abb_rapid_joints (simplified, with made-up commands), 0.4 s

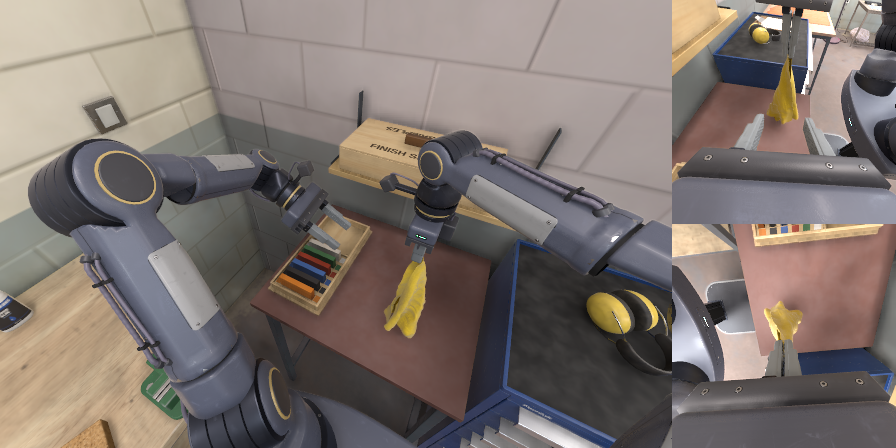R joints -22 44 35 73 -35 88 -30, 437 66 335, 0 0 -100, 100 0 0, 2. L joints 47 18 27 97 30 79 -116, 423 239 321, 8 -85 -53, -100 -9 0, 56. Torso joints 579. Base. Camera 44 41 776, 62 34 -70, 48 -88 0
T_ROB_R: MoveAbsJ [-22.1,43.5,34.7,73.1,-35.4,87.8,-30.4], v10, fine, tool0;
T_ROB_R: g_MoveTo 1.6;
T_ROB_L: MoveAbsJ [47.2,18.2,26.6,97.0,29.6,78.6,-116.3], v10, fine, tool0;
T_ROB_L: g_MoveTo 55.8;
Set_torso [579.5];
Set_base [0.0,0.0,0.0];

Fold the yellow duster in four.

T_ROB_R: MoveAbsJ [-22.1,43.5,34.7,73.1,-35.4,87.8,-30.5], v10, fine, tool0;
T_ROB_R: g_MoveTo 0.2;
T_ROB_L: MoveAbsJ [47.3,18.0,26.7,97.7,30.1,78.1,-116.5], v10, fine, tool0;
